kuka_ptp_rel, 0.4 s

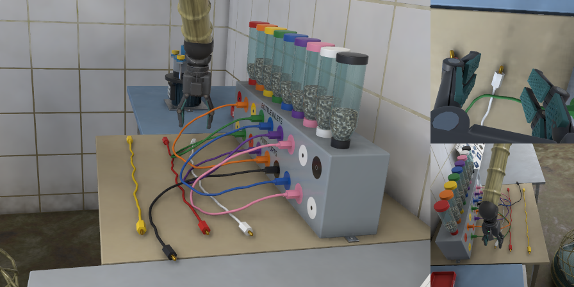R joints 99 5 44 82 -69 -45 -6, 777 86 70, 1 5 -100, 94 -34 -1, 70. Torso joints 807. Base. Camera 327 -1335 503, 32 89 -32, 94 -32 5

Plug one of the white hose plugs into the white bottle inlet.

PTP_REL {A1 -1.13, A2 1.99, A3 -2.32, A4 1.97, A5 -2.12, A6 2.81, A7 0.40}
SET_torso({t1 2.4})
